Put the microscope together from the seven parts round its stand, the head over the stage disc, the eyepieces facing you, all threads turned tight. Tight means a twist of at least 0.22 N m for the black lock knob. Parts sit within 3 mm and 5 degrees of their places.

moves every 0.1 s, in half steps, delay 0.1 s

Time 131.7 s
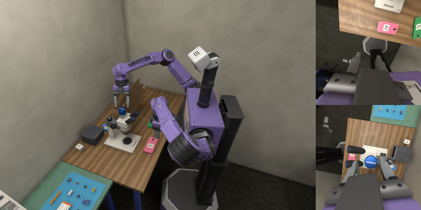C539 R446680469500594465400500500062e513632539 L501701430499600500533500594045e522629351

R563444479
R557458481
R537474487
hold
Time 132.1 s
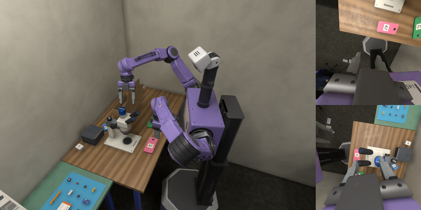C539 R455672466500594465400500500062e518627540 L501701430499600500533500594045e522629351

hold
hold
hold
hold
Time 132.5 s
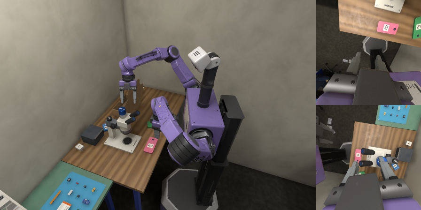C539 R456671465500594465400500500062e519627540 L501701430499600500533500594045e522629351

hold
hold
hold
hold
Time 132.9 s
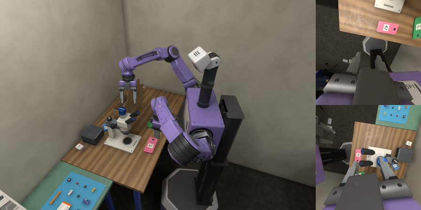C539 R456671465500594465400500500062e519627540 L501701430499600500533500594045e522629351

hold
hold
hold
hold
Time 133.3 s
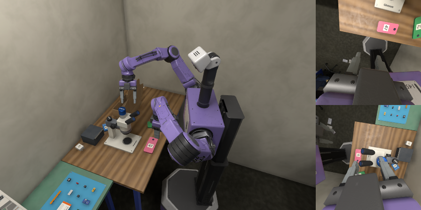C539 R456671465500594465400500500062e519627540 L501701430499600500533500594045e522629351

done
